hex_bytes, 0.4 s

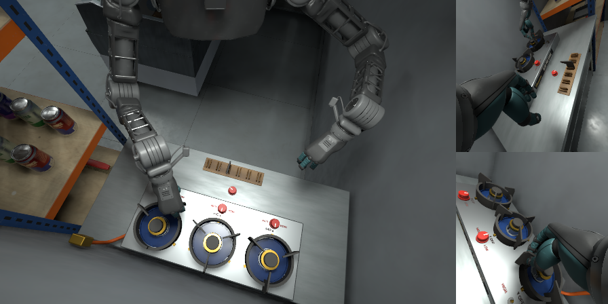R -126 726 142, 0 100 2, 27 1 -96, 0, tips 13 39 124, 23 54 125, 6 53 125, -10 43 56. L 298 682 284, 8 100 -2, 81 -5 59, 36, tips 15 -22 124, 24 -72 126, 7 -72 126, -10 -40 66. Base. Camera 917, 4 91 41, 100 -4 0

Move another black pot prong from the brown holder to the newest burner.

71C97C8777FC806847FFF8008008007F77DA7ED800800800800800800800800800800800800A19800800800800800800800800800800800800800800800
